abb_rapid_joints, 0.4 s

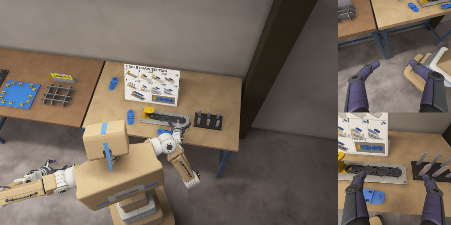R joints -41 15 10 133 19 -45 110, 293 -468 155, 72 -39 -58, -48 -88 0, 126, tips 0 -74 146, 0 74 147. L joints 4 104 -60 128 4 4 150, 279 363 190, 48 -50 -72, -72 -70 0, 68, tips 0 43 146, 0 -42 147. Torso joints 666. Base. Camera -540 -95 1895, 47 -17 -87, -36 -93 -1
T_ROB_R: MoveAbsJ [-41.3,15.4,9.6,132.6,19.1,-44.8,109.8], vmax, fine, tool0;
T_ROB_R: g_MoveTo 126.1;
T_ROB_R: Set_thumb [0.0,-74.4,146.1];
T_ROB_R: Set_index [0.0,73.7,146.7];
T_ROB_L: MoveAbsJ [3.7,104.1,-59.9,127.9,4.1,3.8,149.6], vmax, fine, tool0;
T_ROB_L: g_MoveTo 68.4;
T_ROB_L: Set_thumb [0.0,42.6,146.3];
T_ROB_L: Set_index [0.0,-42.5,146.5];
Set_torso [666.1];
Set_base [0.0,0.0,0.0];

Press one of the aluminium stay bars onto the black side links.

T_ROB_R: MoveAbsJ [-44.1,19.4,12.4,126.3,15.1,-37.8,118.8], vmax, fine, tool0;
T_ROB_R: g_MoveTo 105.9;
T_ROB_R: Set_thumb [0.0,-60.8,146.3];
T_ROB_R: Set_index [0.0,59.9,146.9];
T_ROB_L: g_MoveTo 68.9;
T_ROB_L: Set_thumb [0.0,43.2,146.0];
T_ROB_L: Set_index [0.0,-42.8,146.5];
Set_base [-0.1,0.1,0.0];
